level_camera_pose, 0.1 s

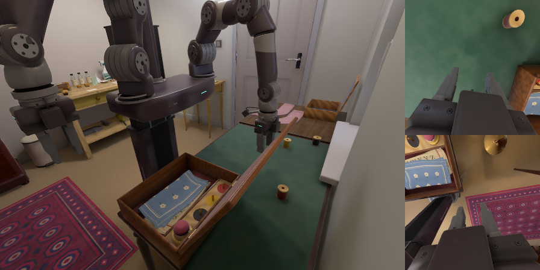R -331 217 355, 0 100 1, -61 0 -80, 34. L 232 402 629, 3 100 -4, -74 -1 -67, 57. Base. Camera 1269, -3 47 88, 100 6 0
R417554339500600501439500420034 L558600407503600496426499433057 B500500500

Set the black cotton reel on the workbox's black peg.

L570601414505600495428500431057
